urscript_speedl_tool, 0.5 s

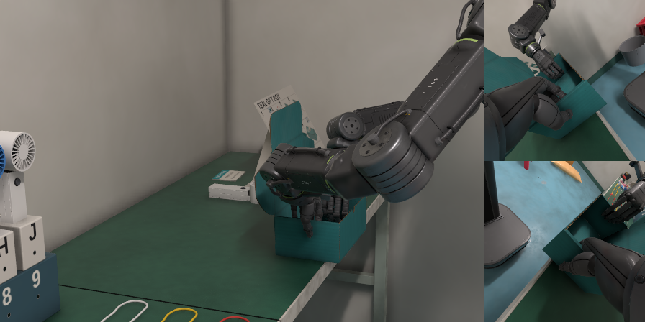R 226 547 1676, 6 98 18, -28 19 -94, 1, tips 13 48 102, 17 62 104, 3 61 104, -10 61 101, -23 63 92. L 131 509 1466, 6 99 13, -39 14 -91, 6, tips 14 -32 101, 19 -51 104, 3 -52 104, -10 -51 102, -23 -51 92. Base. Camera 1369, 0 24 97, 100 1 0

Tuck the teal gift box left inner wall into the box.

speedl(in_tool([0.000, 0.000, 0.000, 0.00, 0.00, 0.00]), a=5) # right
rq_move(255) # right
set_thumb([0.000, 0.000, 0.000]) # right
set_index([0.000, 0.000, 0.000]) # right
set_middle([0.000, 0.000, 0.000]) # right
set_ring([0.000, 0.000, 0.000]) # right
set_little([0.000, 0.000, 0.000]) # right
speedl(in_tool([0.000, 0.000, 0.000, 0.00, 0.00, 0.00]), a=5) # left
rq_move(254) # left
set_thumb([0.000, -0.002, 0.000]) # left
set_index([-0.001, 0.003, 0.001]) # left
set_middle([0.000, 0.003, 0.002]) # left
set_ring([0.000, 0.000, 0.000]) # left
set_little([0.001, 0.005, -0.001]) # left
set_base([0.000, 0.000, 0.000])
